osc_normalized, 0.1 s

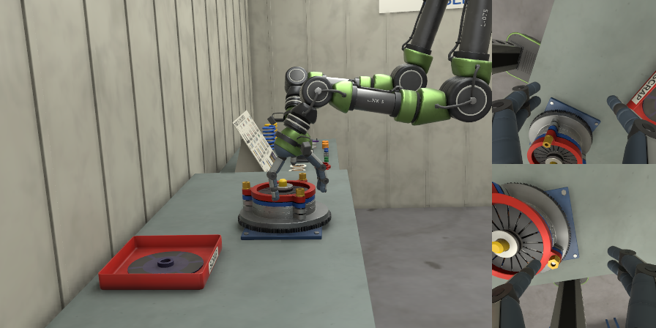R 548 -138 173, 1 -2 -100, -7 -100 2, 100, tips 0 -59 145, 12 57 147, -12 58 147. L 518 281 173, -8 -3 -100, 93 37 -8, 100, tips 0 59 146, 12 -58 147, -12 -58 147. Base. Camera 437 1609 519, 15 -97 -20, -99 -14 -6

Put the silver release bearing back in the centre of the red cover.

[-0.030, -0.140, 0.003, 0.000, 0.000, 0.000, -0.58, 0.000, 0.000, 0.000, 0.000, 0.000, 0.000, 0.000, 0.000, 0.000, 0.000, 0.000, 0.000, 0.000, 0.000, 0.000, -0.59, 0.000, 0.000, 0.000, 0.000, 0.000, 0.000, 0.000, 0.000, 0.000, 0.000, 0.000, 0.000]
